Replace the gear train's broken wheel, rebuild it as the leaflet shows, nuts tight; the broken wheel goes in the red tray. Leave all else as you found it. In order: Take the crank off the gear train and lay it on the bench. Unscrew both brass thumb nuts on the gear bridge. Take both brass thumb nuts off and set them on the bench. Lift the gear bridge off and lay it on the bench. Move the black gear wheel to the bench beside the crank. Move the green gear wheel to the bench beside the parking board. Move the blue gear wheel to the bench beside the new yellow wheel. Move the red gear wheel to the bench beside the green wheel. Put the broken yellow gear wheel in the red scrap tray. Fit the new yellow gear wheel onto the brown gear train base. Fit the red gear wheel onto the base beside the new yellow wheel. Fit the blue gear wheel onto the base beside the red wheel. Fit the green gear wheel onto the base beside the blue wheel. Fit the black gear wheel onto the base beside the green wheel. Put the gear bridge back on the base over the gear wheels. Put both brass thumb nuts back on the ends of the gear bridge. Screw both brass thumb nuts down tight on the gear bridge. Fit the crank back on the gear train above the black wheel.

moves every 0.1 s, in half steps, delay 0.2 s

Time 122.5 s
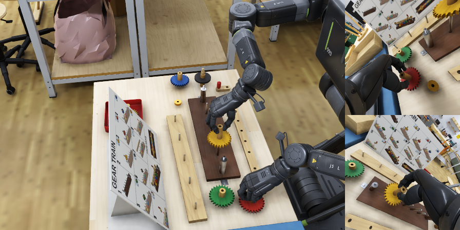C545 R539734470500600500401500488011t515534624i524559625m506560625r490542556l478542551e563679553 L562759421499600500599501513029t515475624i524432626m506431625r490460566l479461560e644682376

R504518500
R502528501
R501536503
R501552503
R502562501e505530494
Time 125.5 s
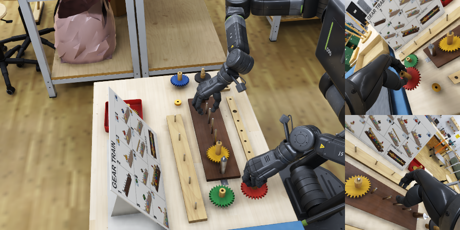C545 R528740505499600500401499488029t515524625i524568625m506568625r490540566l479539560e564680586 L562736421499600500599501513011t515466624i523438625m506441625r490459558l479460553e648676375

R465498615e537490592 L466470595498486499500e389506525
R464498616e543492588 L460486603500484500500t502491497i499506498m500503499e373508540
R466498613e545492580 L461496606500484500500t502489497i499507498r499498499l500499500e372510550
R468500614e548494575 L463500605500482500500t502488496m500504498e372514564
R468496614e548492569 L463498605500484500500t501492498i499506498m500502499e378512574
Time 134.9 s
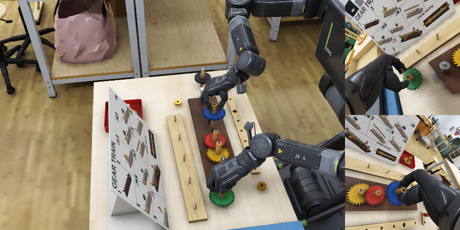C545 R536734496500600500402500522012t515532624i524558625m506560625r490543556l478542551e561675570 L538749423501600501599499513029t515475625i524431626m506431625r490460566l479460559e624678382

hold
hold
R503500499504500504500 L503516504499500502500
R503502499508500506500 L502534505
R503512499508500506500 L502546505
R502520501 L501542503
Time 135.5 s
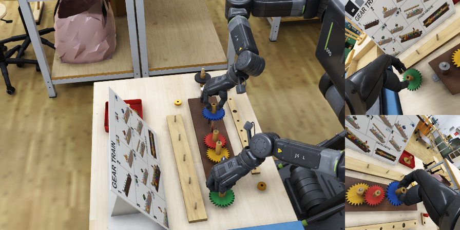C545 R536734496498600502402498522012t515532624i524558625m506560625r490543556l478542551e561675569 L538751423500600500599500512029t515475625i524431626m506431625r490460566l479460559e623679382

R504536502 L501526503499500502500
R504546502 L501510503
R504560502e503528490
R501566503
R501556503
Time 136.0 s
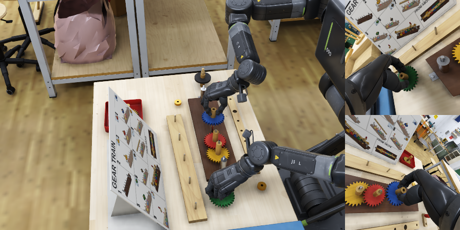C545 R536743496497600504402496522012t515532624i524558625m506560625r490543556l478542551e561681567 L537759423499600500599501512029t515475625i524431626m506431625r490460566l479460559e622682383

R501538503500498500500
R502518501500482500500
R503506504500462500500
R503500504498450499500
R503498504498448499500e500480545
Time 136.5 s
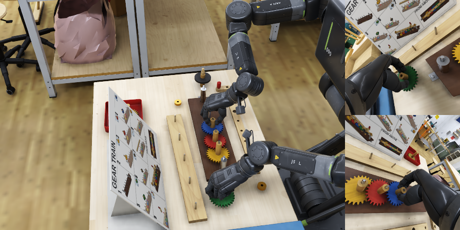C545 R536753496497600504401496515012t515532624i524558625m506560625r490543556l478542551e562684569 L537759423499600500599501513029t515475625i524431626m506431625r490460566l479460559e622682383

R504498502498450499500
R503498504499450502500
R501498503500450500500
R503500504500452500500e505484538
R501504503498468499500
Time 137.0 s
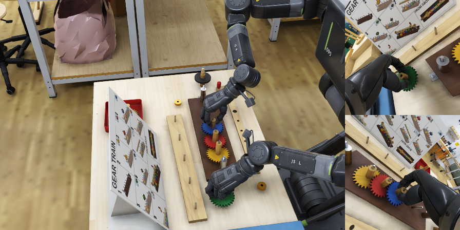C545 R536753496495600502404496472012t515532624i524558625m506560625r490543556l478542551e562681579 L537759423499600500599501513029t515475625i524431626m506431625r490460566l479460559e622682383

R501508503497484501500
R501508503
hold
hold
R502498501500500500500t502507498i499496499m500495498 Lt500497500i500504500m500502501
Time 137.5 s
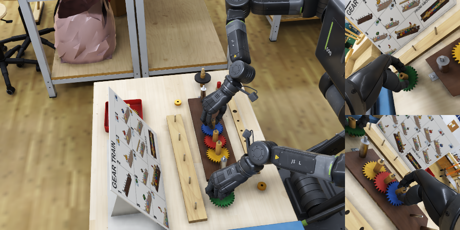C545 R536755497495600501411496454012t515532624i524558625m506560625r490543556l478542551e563680583 L537759423499600500599501513029t515475625i524431626m506431625r490460566l479460559e622682383

Rt501503500i500499500m500498500 Lt500494500i500506500m500508501
Rt500499500i500501500m500501500 Li500507500m500511500
R501494503i500501500m500502500 Lt500495500i500507500m500506500
R501480503499500497500t500498500i500502500m500502500 Lt500496500m500504500
R501462503498500495500t500498500i500503500m500503500 Lt500497499i500502499m500502499
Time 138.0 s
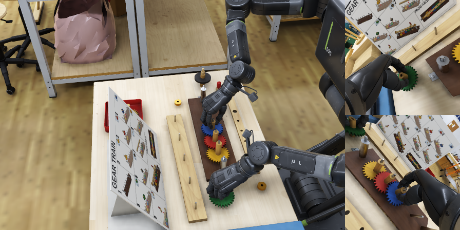C545 R536755496495600501411496454014t515530625i524559625m506561626r490543556l478542551e563680583 L537759423499600500599501513017t515470625i524437626m507439626r490460566l479460559e622682383

R501448503499500493500t500495500i500507500m500506500r500499501l500499501 Lt500492497i499503498m499505497r500500498l500500499
R502444505499500493500i500508500m500507500r500499502l500500503e500460509 L502494501t501487495i499505497m499507496r500500497l500500497
R500446522r500498506l500499503 L502480501t501486496i499505498m499508497
R499452547499500497500r500499504l501497504 L502460501r500500497
R497468577i499501500r500497504l501498505 L501442503t500488497m500508497r500500497l501499498
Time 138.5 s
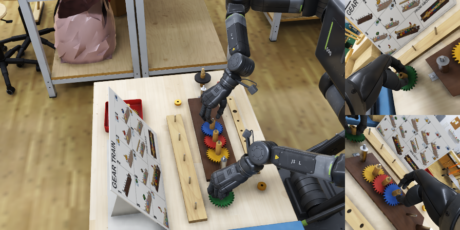C545 R536744498499600500411499454028t515525624i524567625m507569626r490542558l478541553e563673586 L537758423500600500599500513011t516467624i523442624m506440625r490460564l478460557e622681383

R497484599r500498503l500500503e532484588 L502434505t499493498i499502500m500506497l501499498
R497498610r500499503l500501503e540490594 L503438504m500507497r500500497l501499498e504472497
R495498614r500500502l500500502e548490596 L501438503l500500498
R497498610r500500502e555494592 L501426503m500506497r500499497l500500498
R497500610r500501502e561498588 L501414512500498500500
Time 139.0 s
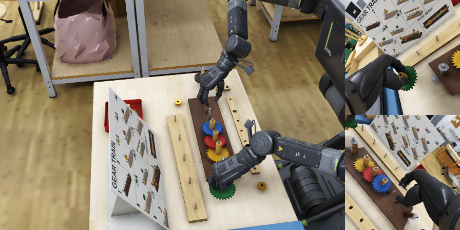C545 R535740518500600500411500454029t515525624i523568625m507569626r490539564l478540558e571669607 L537745424499600500599501513012t515467624i523442625m506440625r490460560l479459554e624676381

R497498610e565496581 L499422547500494500500i500502499r500499498l500499498
R497500613e569498577 L499450587498490499500
R495500614e572498571 L498478615499488497500
R495498614500502500500e574496566 L497490622500486500500t500491497i500502499m500507497r500499499
R497498610 L497498622500486500500t500490497i499503499
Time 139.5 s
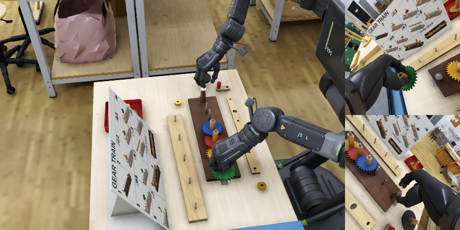C545 R533740544500600500411500454029t515525624i523568625m507569626r490540566l478539559e587668627 L537730434500600499599501517012t515467624i523442625m506440625r490459557l478459551e616670385

R497498604 L499498623500486500500t500488496i499504499m500508497r500499499
R497500588 L499496623500488500500r499498499
R497504568 L499498623500488500500e415500594
R500504536 L498498620500486500500e421498601
L498498620500486500500e427498611
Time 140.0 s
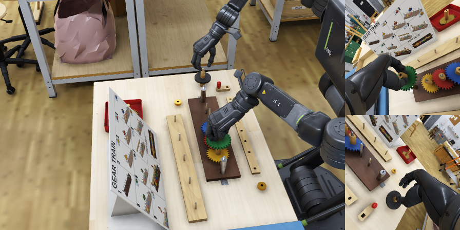C545 R531741569499600500411499455029t515525624i523568625m507569626r490540566l478539559e602669638 L536729464500600500596500528011t515467624i523442625m506440625r490457556l478458551e594671403

L499500618500486500500e436506611
R502496496500500500500 L498496620500486500500e444506622
L501498619500486500500t499491497i500503499e454508624
L500498616501486503500t499492498i500502499m500508497e465508619
R503498499 L500516589501490503500t499490497i499503499e479516597
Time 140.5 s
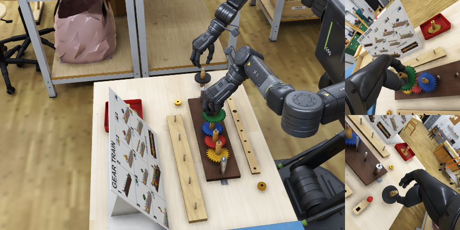C545 R531742572500600500411500455029t515525624i523568625m507569626r490540566l478539559e604669639 L535730494501600499592500540011t515467624i523442625m506440625r489457556l478458551e579672431

L502530559500494500500t499491498i499502500
L503524526t499489497
L501510507i500502499
L501500498
Lt500490497m500508496
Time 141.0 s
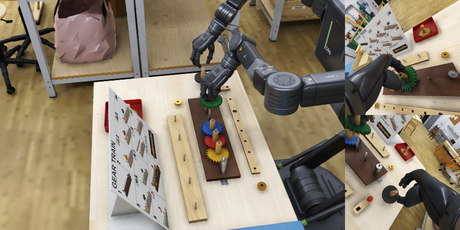C545 R531742572500600500411500455029t515525624i523568625m507569626r490540566l478539559e603669639 L534734511500600499589500546011t514467624i523442625m506440626r489457556l478458551e576676446

hold
hold
Lt501489496
Lm499509496
hold
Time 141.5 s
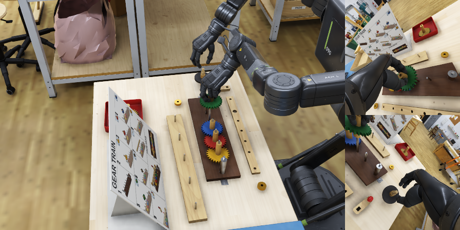C545 R531742573500600500411500455029t515525624i523568625m507569626r490540566l478539559e603669639 L534734511500600499589500545011t514467624i524443624m507440625r489457556l478458551e576676446

Li499503499
hold
R503496495 L503496495
hold
hold
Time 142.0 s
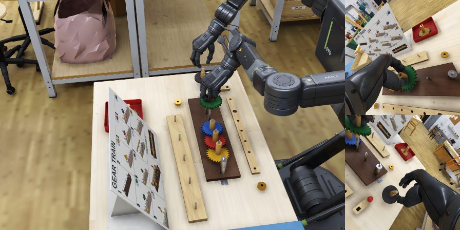C545 R531742572500600500411500455029t515525624i523568625m507569626r490540566l478539559e603669639 L534734511500600499589500545011t515467623i523442624m506440625r489457556l478458551e576676446

hold
R504516497 L503502504497498505500
R502536496 L504506506493498510500
R502552496 L504516506494500508500
R502552496 L502522501
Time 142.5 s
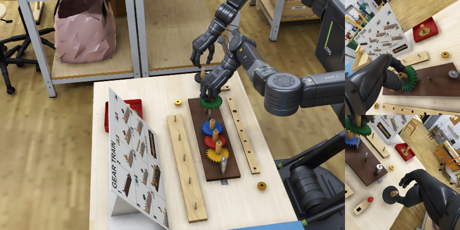C545 R531745572500600500411500455029t515525624i523568625m507569626r490540566l478539559e602670638 L534735511497600497589504546011t515467623i523442624m506440625r489457556l478458551e576676447

R502550496 L502536496
R502544496 L502546496
R502528496 L504560497e502530510
L503566499e503532513
R503498499 L503556499
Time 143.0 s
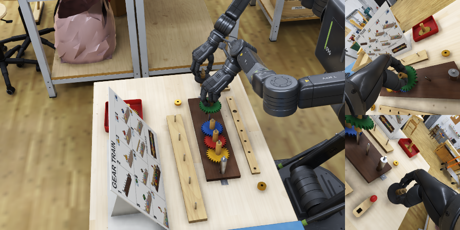C545 R531756571500600500411500455029t515525624i523568625m507569626r490540566l478539559e599674636 L534743511496600496589505546011t515467623i523442624m506440625r489457556l478458551e576681449

R503498499 L504538497500502500500
L504518497500518500500
L504508496500538500500t500491498i500502500
L504500496500548500500
Rm500499499 L504500496500552500500t499489497i499503499m500509496e503482454
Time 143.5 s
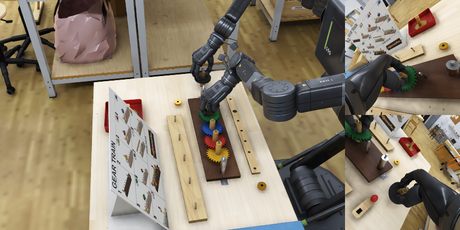C545 R531757571500600500411500455029t515525624i523568625m507569626r490540566l478539559e599674636 L534753511496600496592506539011t515467623i523442624m506440625r489457556l478458551e577685447

Re498496499 L504500496500552500500
L504500496502552501500
Ri500501500 L504500496502552501500
Rm500501501 L504502496500548500500
L504506497500532500500
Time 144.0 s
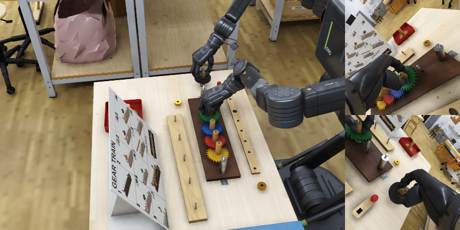C545 R531757571500600500411500455028t515525624i523568625m507568625r490540566l478539559e599673636 L534753511494600499600506497011t516467624i523442625m506440625r489457556l478458551e578681436

L504510497500516500500t498489497i499505499m499511496
hold
hold
L502500496
hold
